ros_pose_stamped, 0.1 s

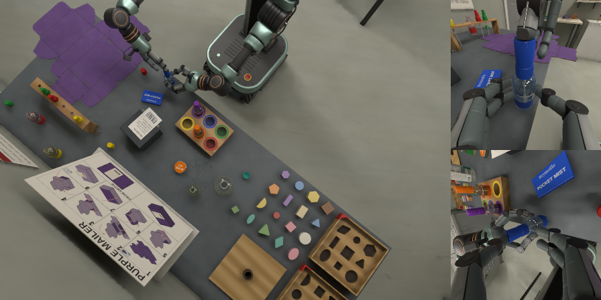R 595 -30 117, 0 65 -76, 1 -76 -65, 45, tips 0 -37 146, 12 25 147, -12 25 147. L 590 9 55, 32 -86 -41, -94 -34 -1, 29, tips 0 21 144, 12 -26 147, -12 -25 146. Base. Camera 850 504 1303, -13 -10 -99, -63 77 0
right_pose: {position: {x: 0.5948, y: -0.0301, z: 0.1174}, orientation: {x: -0.938, y: -0.007, z: -0.001, w: 0.348}}
right_gripper: {position: 0.0452}
right_thumb: {thumb_x: 0.0000, thumb_y: -0.0372, thumb_z: 0.1464}
right_index: {index_x: 0.0115, index_y: 0.0251, index_z: 0.1471}
right_middle: {middle_x: -0.0115, middle_y: 0.0250, middle_z: 0.1466}
left_pose: {position: {x: 0.5897, y: 0.0088, z: 0.0555}, orientation: {x: 0.685, y: -0.484, z: 0.450, w: 0.307}}
left_gripper: {position: 0.0290}
left_thumb: {thumb_x: 0.0000, thumb_y: 0.0207, thumb_z: 0.1435}
left_index: {index_x: 0.0115, index_y: -0.0260, index_z: 0.1469}
left_middle: {middle_x: -0.0115, middle_y: -0.0248, middle_z: 0.1464}
base: {forward: 0.0000, left: 0.0000, turn_left: 0.000}

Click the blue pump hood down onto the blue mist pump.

right_pose: {position: {x: 0.5925, y: -0.0319, z: 0.0953}, orientation: {x: -0.946, y: 0.001, z: 0.008, w: 0.323}}
right_gripper: {position: 0.0291}
right_thumb: {thumb_x: 0.0000, thumb_y: -0.0062, thumb_z: 0.1404}
right_index: {index_x: 0.0115, index_y: 0.0250, index_z: 0.1471}
right_middle: {middle_x: -0.0115, middle_y: 0.0249, middle_z: 0.1466}
left_pose: {position: {x: 0.5905, y: 0.0080, z: 0.0554}, orientation: {x: 0.684, y: -0.484, z: 0.449, w: 0.309}}
left_gripper: {position: 0.0145}
left_thumb: {thumb_x: 0.0000, thumb_y: -0.0069, thumb_z: 0.1304}
left_index: {index_x: 0.0115, index_y: 0.0008, index_z: 0.1365}
left_middle: {middle_x: -0.0115, middle_y: 0.0005, middle_z: 0.1366}
